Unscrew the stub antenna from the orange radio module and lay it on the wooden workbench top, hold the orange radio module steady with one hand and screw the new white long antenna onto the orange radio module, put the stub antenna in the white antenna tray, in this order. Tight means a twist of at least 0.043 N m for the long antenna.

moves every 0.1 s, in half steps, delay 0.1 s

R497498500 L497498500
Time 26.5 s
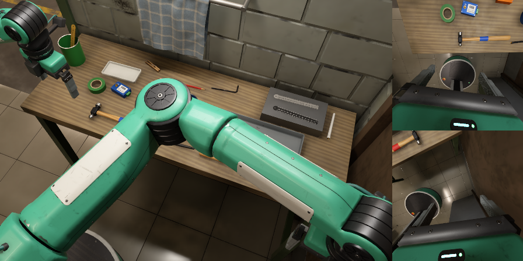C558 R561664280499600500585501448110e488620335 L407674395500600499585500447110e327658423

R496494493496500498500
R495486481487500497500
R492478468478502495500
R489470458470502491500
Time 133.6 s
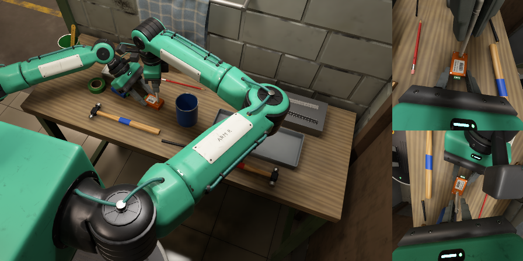C558 R468704419499600499487500599015e540651359 L461724423560574468453500412039e340692407

R499498498501390502500
R500498497500390500500
R500498497500390500500
R499498498501388502500e500488503
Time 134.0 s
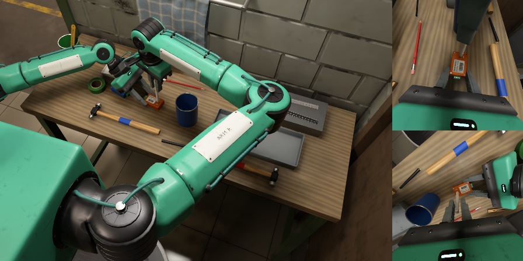C558 R468704419500600500418500557015e540649359 L461724423560574468453500412039e340692407

R499498498501388502500
R499498498500390500500
R500498497500390500500
R500498497500400500500
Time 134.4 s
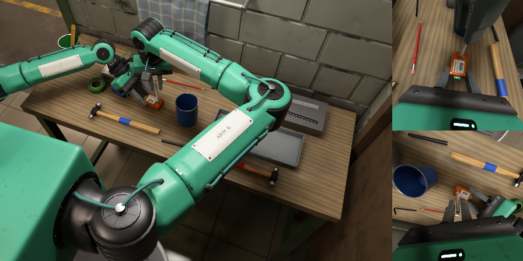C558 R468704419500600500402500478015e540647359 L461724423560574468453500412039e340692407

R499498498500440500500
R499498498
hold
R499498498500500500484
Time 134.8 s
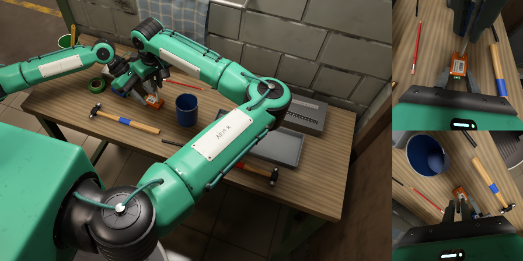C558 R468704419500600500423500436015e540647359 L461724423560574468453500412039e340692407

R499498498
hold
hold
R502498499500510500500e500496500
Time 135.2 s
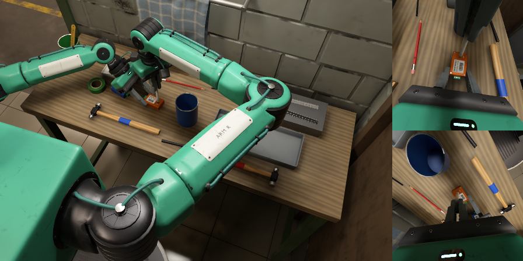C558 R468704419500600500423500436007e540647359 L461724423560574468454500411039e340692407

R502498499500552500500e498496501
R502498499500592500500
R500500497502608499500
R499498498502610499500
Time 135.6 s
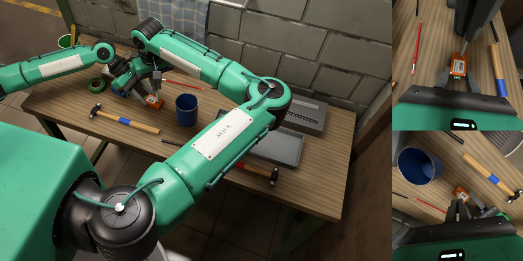C558 R468704419499600500403499477007e541647359 L461724423560574469454500411039e340692407

R499498498499612498500
R500498500499612498500e497504503
R500498500502610499500
R499498498502610499500
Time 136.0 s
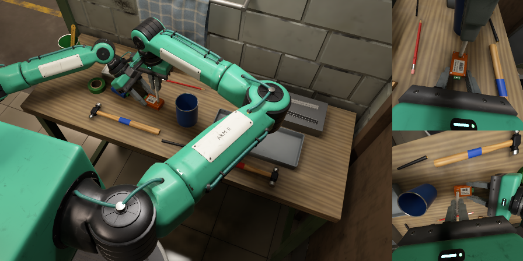C558 R468704419499600500417500556007e540649359 L461724423560573468454500411039e340692407

R499498498500612497500
R499498498499612498500
R499500498499612498500e497506503
R500500500500612497500
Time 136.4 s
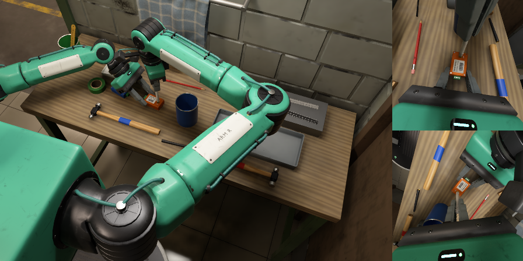C558 R468704419499600500487500599007e540651359 L461724423560573468454500411039e340692407

R500500500500612497500
R500500500499610498500
R499500498499610498500
R499500498500612497500e496510501
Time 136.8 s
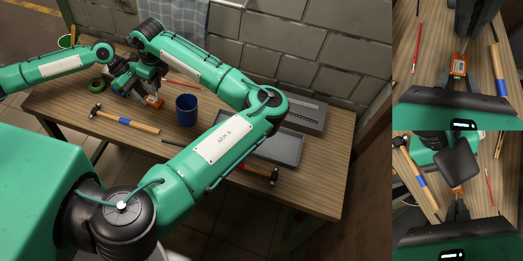C558 R468704419499600500556501583007e540653359 L461724423560573468454499411039e340692407

R499500498499612498500
R500500500499612498500
R500500500499612498500
R502500499500612500500e496510501
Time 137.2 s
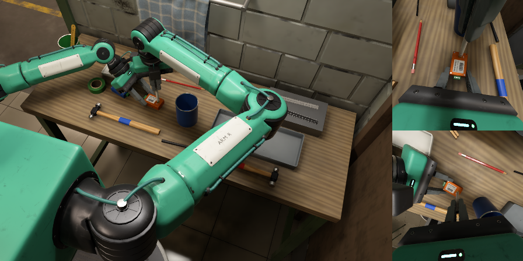C558 R468704419499600500599501514007e539656358 L461724423560573468454499411039e340692407

R502500499500610500500
R502500499499610498500
R500500500499612498500
R500500500500612500500
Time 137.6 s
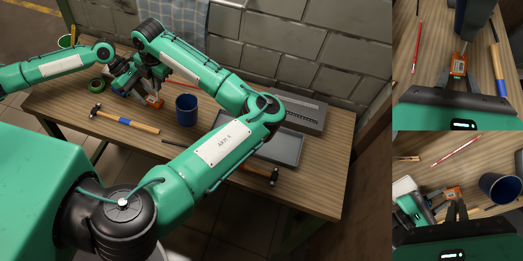C558 R468704419500600500570500428007e538660358 L461724423560574468454499411039e341692407

R502500499500612500500e494516499
R502500499500612500500
R500500497500612500500
R500500497500600500500e494514499
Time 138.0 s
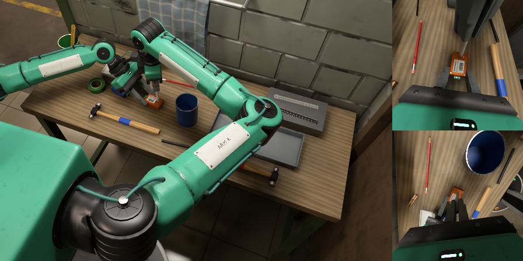C558 R468704419499600500504500400007e538662358 L461724423560574468454499411039e341692407

R500500500500560500500
hold
hold
R499498498500500500500
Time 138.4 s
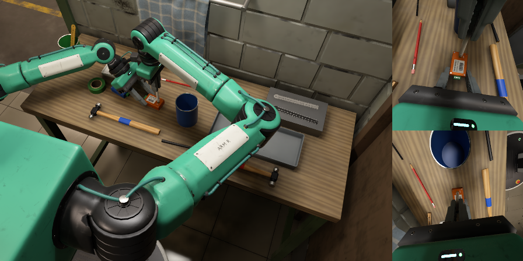C558 R468704419499600500457500410007e537664358 L461724423560574469454500411039e340692407

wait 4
R499498498500500500500
hold
hold
hold
R500498497500500500515
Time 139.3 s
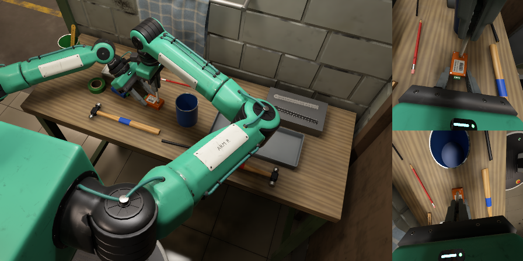C558 R468704419500600500457500410007e537664358 L461724423560574468454500411039e340692407

R500498497500500500509
hold
R499498498
R499498498501486502500
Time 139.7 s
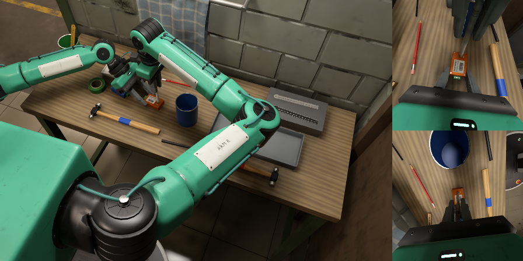C558 R468704419500600500457500410016e537664358 L461724423560574468453500412039e340692407

R499498498501444502500
R502500499500406500500
R502500499500392500500
R500500497498390501500e505478503
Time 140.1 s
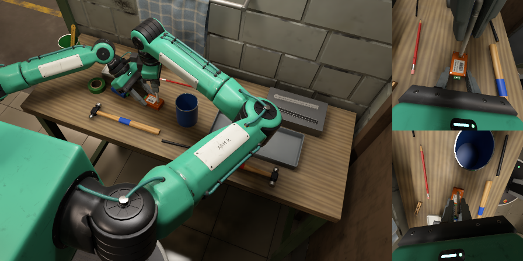C558 R468704419500600500514500401016e538662358 L461724423560574468453500412039e340692407

R499498498498388501500
R500496500500388500500
R499498498501388502500
R500498497501388502500
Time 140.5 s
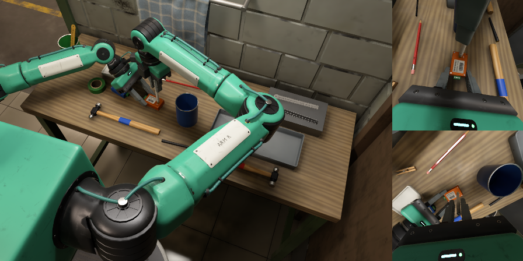C558 R468704419499600500583500445016e539658358 L461724423560574468453500412039e340692407

R500498497500390500500e503480503
R499498498500390500500
R499498498500388500500
R500498497498388501500
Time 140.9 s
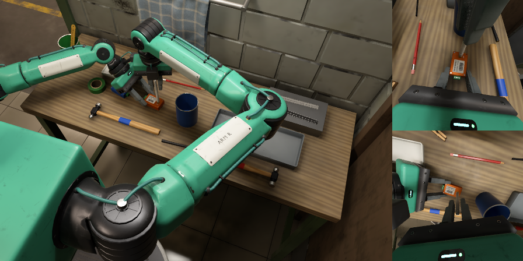C558 R468704419500600500599500514016e539655358 L461724423560574468453500412039e340692407

R500498497498390501500
R499498498501390502500e500488503
R499498498501388502500
R499498498501388502500
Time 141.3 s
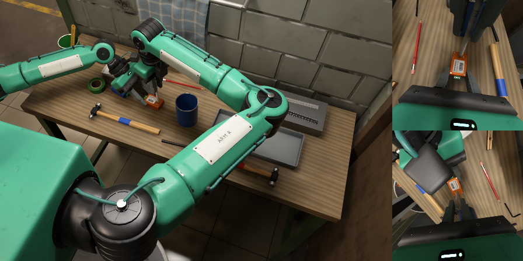C558 R468704419499600500547501588016e540652359 L461724423560574468453500412039e340692407

R499500498500388500500e500488503
R499498498500388500500
R499496498501390502500
R500498497501390502500
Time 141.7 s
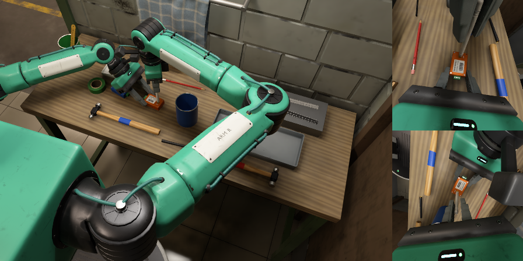C558 R468704419499600499476500597016e540651359 L461724423560574468453500412039e340692407

R500498497500388500500e500488503
R499498498500388500500
R499498498501390502500
R499498498501390502500
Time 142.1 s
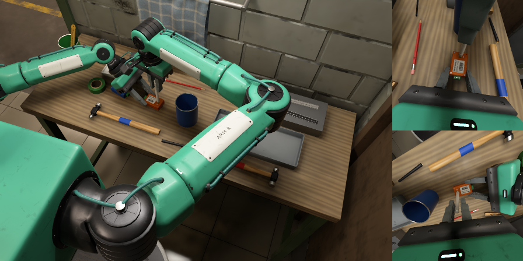C558 R468704419500600499412500547016e540649359 L461724423560574468453500412039e340692407

R499498498501388502500e500486503
R499498498501388502500
R500498497500390500500
R500498497500402500500
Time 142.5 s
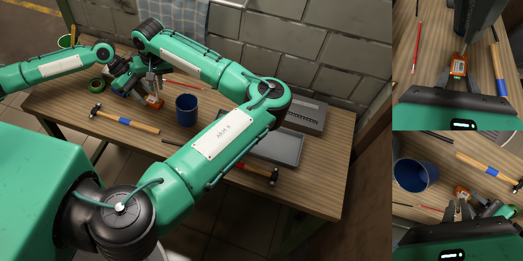C558 R468704419500600500410500457016e540646359 L461724423560574468453500412039e340692407

R499498498500444500500
R499498498500482500500
hold
R499498498500500500484
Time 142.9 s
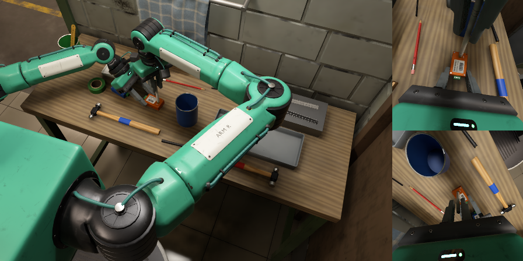C558 R468704419500600500424500436016e540646359 L461724423560574468453500412039e340692407

hold
R502498499
hold
R502498499500516500500
R500498500500556500500
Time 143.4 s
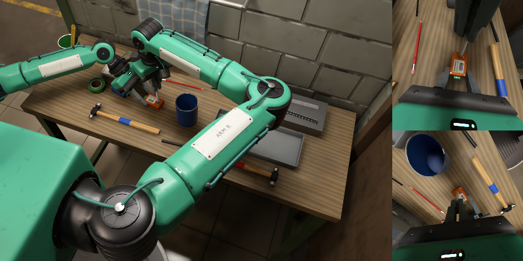C558 R468704419500600500424499436006e540646359 L461724423560574468454500411039e340692407

R500498500502594499500e497502503
R499498498502608499500
R500498497502612499500
R500498497502612499500
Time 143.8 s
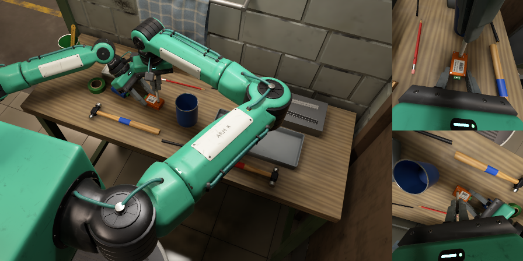C558 R468704419499600500401499489006e540647359 L461724423560574469454500411039e340692407

R500498500500612500500e495504504
R500498500499610498500
R500498500500610497500
R499498498500612497500
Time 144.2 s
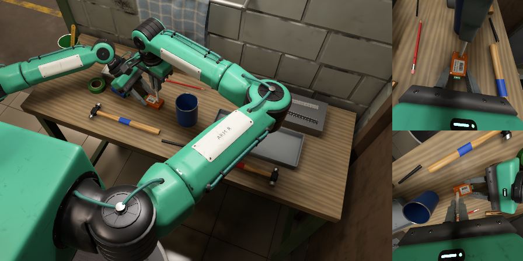C558 R468704419499600499432500574006e540649359 L461724423560573468454500411039e340692407

R499498498500612497500
R499498498500612497500
R499498498499612498500e496510501
R500498500499610498500
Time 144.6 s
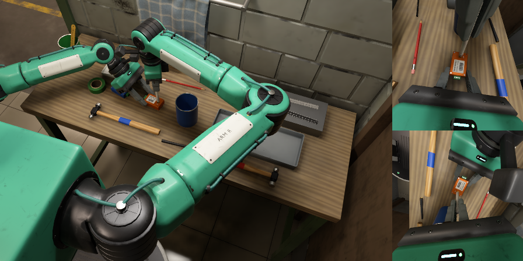C558 R468704419499600500500500600006e540651359 L461724423560573468454500411039e340692407

R500498500500610497500
R499500498500612497500e495508504
R499500498499612498500
R500498500499612498500
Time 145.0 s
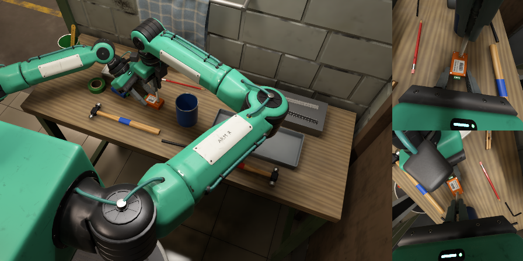C558 R468704419499600500580500559006e540654359 L461724423560573468454499411039e340692407

R502498499499612498500
R500500497499610498500
R500500497500610500500e496510501
R499498498499612498500
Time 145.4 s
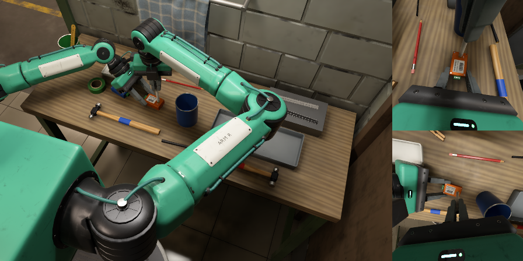C558 R468704419499600500600501491006e539657358 L461724423560573468454499411039e340692407

R500498500499612498500
R500498500500612500500
R502498499500612500500
R500498497500612500500e494514499
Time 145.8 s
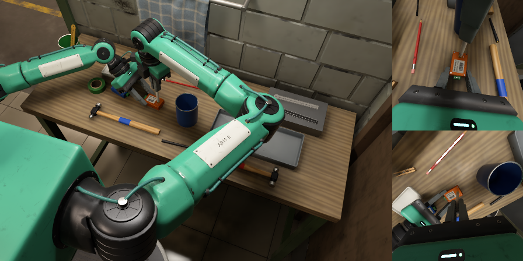C558 R468704419500600500560500420006e539659358 L461724423560574468454499411039e341692407

R499498498500610500500
R500498500500610500500
R500498500500598500500
R502498499500556500500
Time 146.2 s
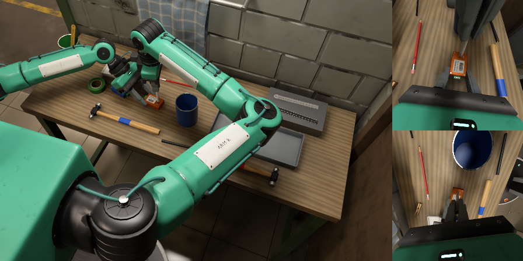C558 R468704419500600500481500402006e537663358 L461724423560574468454499411039e341691407

R500498497500518500500
hold
hold
R500498500500498500514
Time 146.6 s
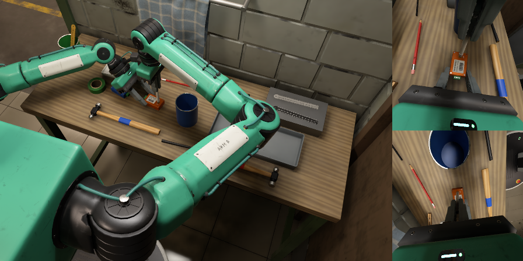C558 R468704419500600500457500410006e537665357 L461724423560574468454499411039e341691407

R500498500500498500509
hold
hold
hold
hold
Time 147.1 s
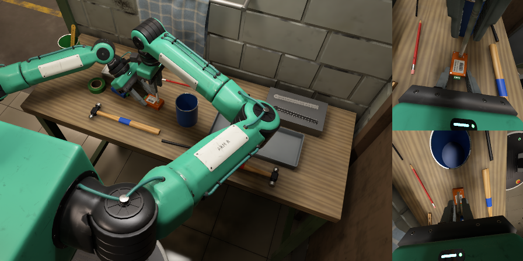C558 R468704419500600500457499410020e537665358 L461724423560574468453500412039e340692407

hold
hold
R499498498500486500500e501494502
R499498498500446500500
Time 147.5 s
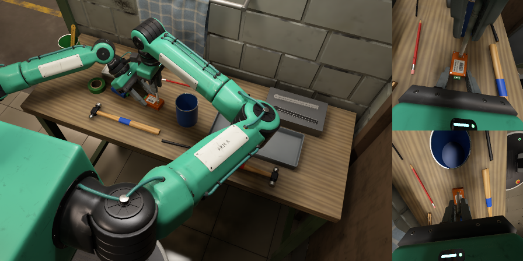C558 R468704419499600500457499410015e537665358 L461724423560574468453500412039e340692407

R500498497501408502500
R500498497501390502500e507478502
R500498497500388500500
R499498498500390500500
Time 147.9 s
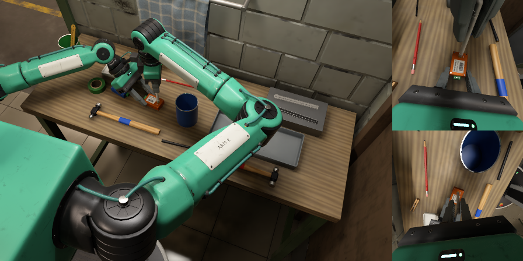C558 R468704419499600500525500403015e538660358 L461724423560574468453500412039e340692407

R499498498498390501500
R500498497498388501500
R500498497501388502500e503482503
R499498498501388502500
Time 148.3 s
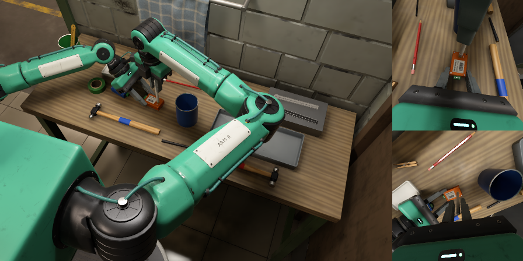C558 R468704419500600499583500444015e539658358 L461724423560574468453500412039e340692407

R499498498500390500500
R499498498500390500500
R499498498500388500500e501486502
R500498497500388500500
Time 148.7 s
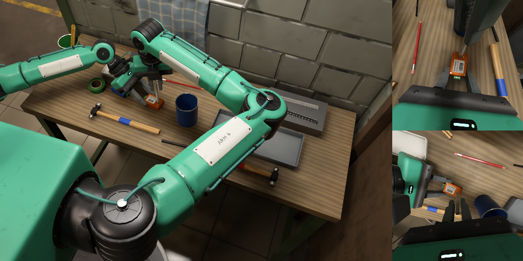C558 R468704419500600500597500524015e539655358 L461724423560574468453500412039e340692407

R500498497501388502500
R499498498501388502500e500490503
R499498498500390500500
R499498498500390500500
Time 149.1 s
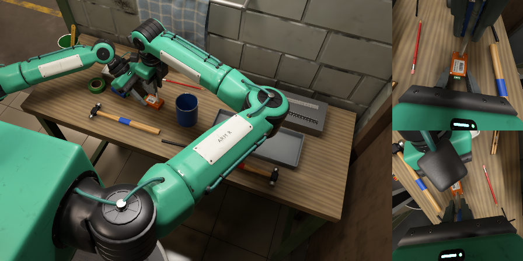C558 R468704419499600500547500588015e540652358 L461724423560574468453500412039e340692407

R499498498500388500500e500488503
R500498500500388500500
R499498498500388500500
R500498497501390502500
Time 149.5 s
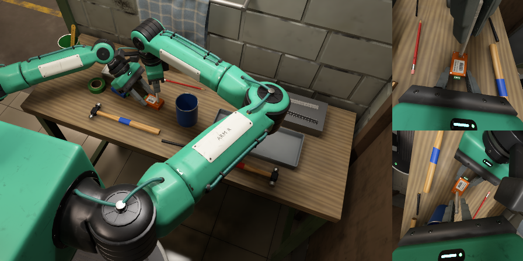C558 R468704419500600500466500594015e540650359 L461724423560574468453500412039e340692407

R500498497501390502500e501488502
R500498497500388500500
R499498498500388500500
R499498498498388501500
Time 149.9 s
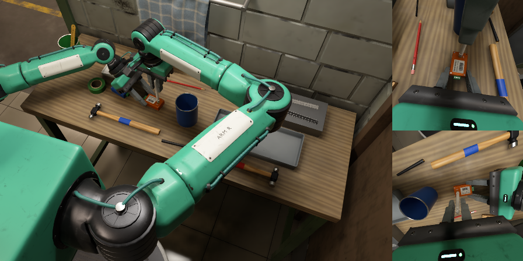C558 R468704419500600500407500538015e540648359 L461724423560574468453500412039e340692407

R499498498500388503500e500494500
R499498498501390502500
R500498497501404502500
R499500498500444500500
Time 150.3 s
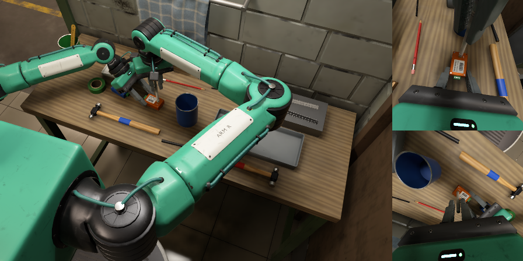C558 R468704419499600500414499449015e541646359 L461724423560574468453500412039e340691407

R499498498
R499498498500498500500
R500498497500500500484
hold
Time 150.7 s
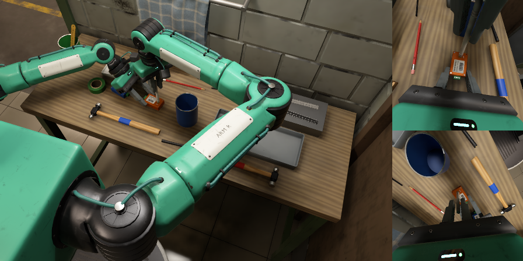C558 R468704419499600500423499436014e540646359 L461724423560574468453500412039e340691407

hold
hold
R500498500500514500500
R500498500500556500500e500502500
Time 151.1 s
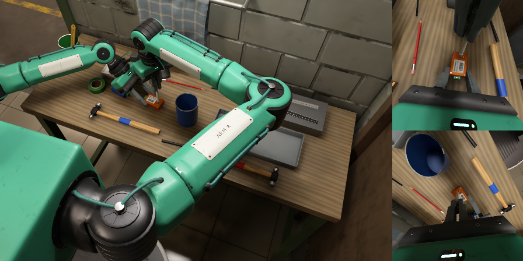C558 R468704419499600500423499437007e540646359 L461724423560574468454500411039e340691407

R500498500502594499500
R499498498502608499500
R500498497500612497500e498506501
R500498497499612498500
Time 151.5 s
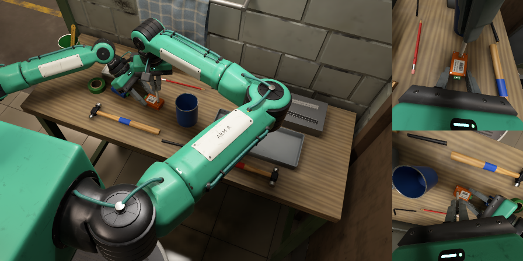C558 R468704419499600500400499499007e540647359 L461724423560574469454500411039e340692407

R500498500500610500500
R500498500502610499500e498504501
R499498498500612497500
R499498498499612498500
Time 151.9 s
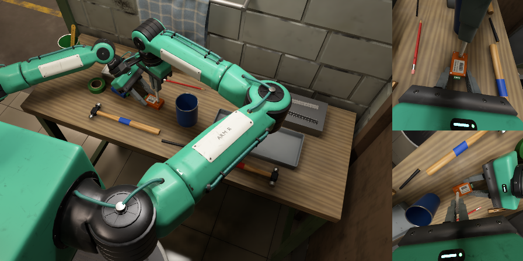C558 R468704419499600500432499574007e541649359 L461724423560573469454500411039e340692407

R499498498499612498500
R499498498500612497500
R499498498500612497500
R499500498499610498500e496510501
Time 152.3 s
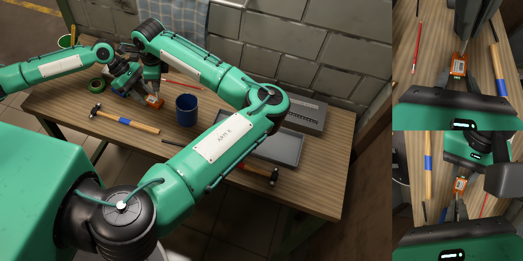C558 R468704419499600500510500600007e540651359 L461724423560573468454500411039e340692407

R500498500499610498500
R500498500499612498500
R499500498499612498500e496512501
R499498498500612497500
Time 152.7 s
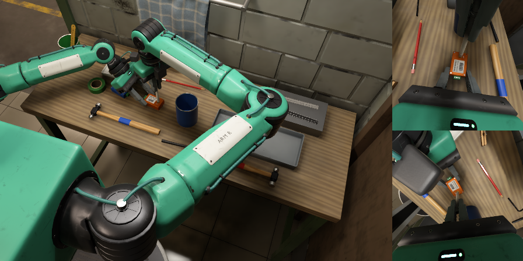C558 R468704419499600500586501551007e540654358 L461724423560573468454499411039e340692407

R500500500500612497500
R500500500500610500500e496514501
R502498499500610500500
R502498499499612498500
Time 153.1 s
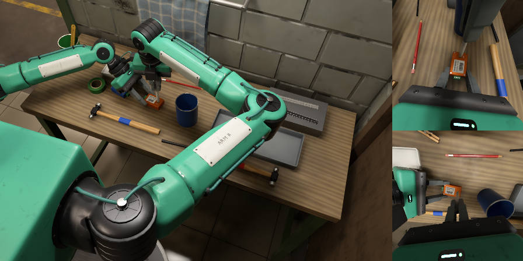C558 R468704419499600500598501481007e539656358 L461724423560573468454499411039e340692407

R500498500499612498500e494512502
R499498498500612500500
R499498498500612500500
R502498499500612500500
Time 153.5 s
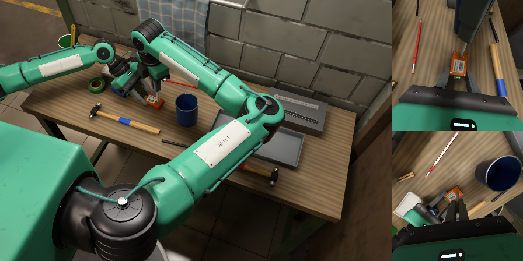C558 R468704419499600500542500409007e538660358 L461724423560574468454499411039e340692407

R500498500500610500500e494516499
R500498500499610498500
R500498500500598500500
R500500497502556499500
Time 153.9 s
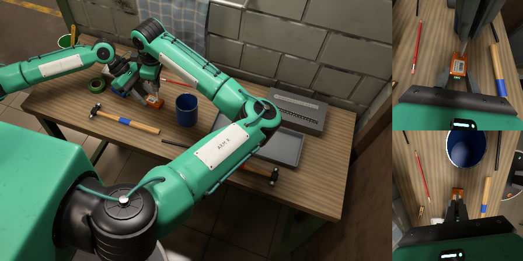C558 R468704419499600499472499404007e537663358 L461724423560574468454499411039e340692407

R500498497502518499500
hold
hold
R500498500500500500514
